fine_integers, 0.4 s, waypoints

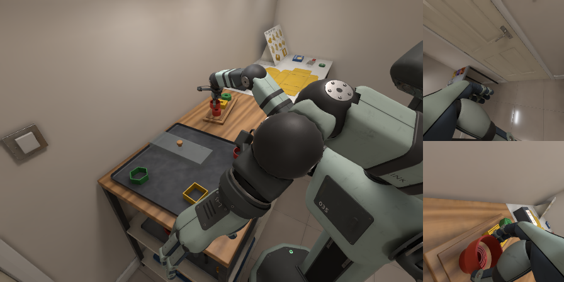R 168 -809 959, 1 0 -100, -45 -89 0, 55, tips 12 5 104, 20 72 105, 5 73 105, -8 36 47. L 519 40 1224, 0 0 -100, -100 0 0, 81, tips 13 10 103, 18 -89 104, 3 -89 105, -11 -90 102. Base. Camera 557 188 1547, -27 -73 -63, -94 35 0
16788,-80920,95890,30577,-7210,151,5460,1250,539,10440,2034,7247,10530,528,7272,10531,-817,3555,4681,51901,3976,122406,-22212,22214,39,8060,1262,1029,10332,1774,-8900,10427,335,-8949,10526,-1055,-9013,10209,0,0,0

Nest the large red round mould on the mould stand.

15690,-81579,93890,30338,-7715,85,3995,1268,1835,10445,1991,6600,10522,530,6719,10502,-812,3465,4762,51908,3973,122431,-22215,22213,22,8060,1262,1029,10332,1774,-8900,10427,335,-8949,10526,-1055,-9013,10209,-37,-22,-3
